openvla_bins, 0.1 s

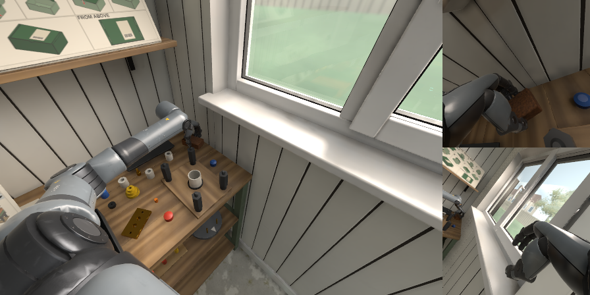R 538 150 91, -10 24 97, -13 -97 22, 44, tips 16 16 123, 26 76 124, 6 77 125, -13 40 66. L -131 -34 852, 2 77 64, -43 58 -69, 46, tips 17 -14 123, 26 -76 124, 6 -76 124, -13 -40 59. Base. Head 30 42. Camera 617, 0 -74 -67

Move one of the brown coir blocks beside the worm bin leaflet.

128 128 128 128 128 128 117 128 128 128 128 128 128 128 128 128 128 128 128 109 126 130 122 111 112 82 128 128 128 128 128 128 128 128 128 128 127 127 128 128 128 128 128
